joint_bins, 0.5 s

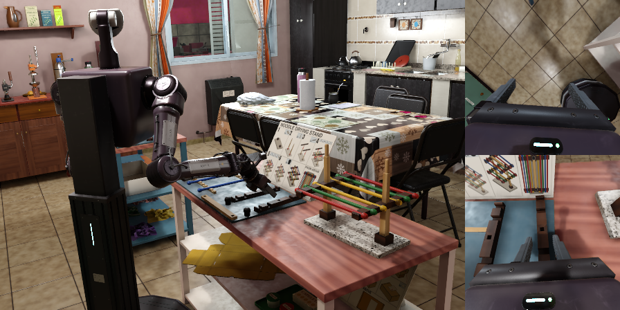R joints -42 8 34 117 -16 -40 38, 322 -505 74, 55 -39 -74, -58 -81 0, 42. L joints -2 -2 39 104 -5 -92 -34, 386 462 65, 13 9 -99, 0 -100 -9, 110. Torso joints 743. Base. Camera -1305 -993 725, 89 35 -27, 35 -93 -5

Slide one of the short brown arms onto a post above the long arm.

132 128 119 113 142 138 117 96 128 128 128 128 128 128 128 255 128 128 128 128
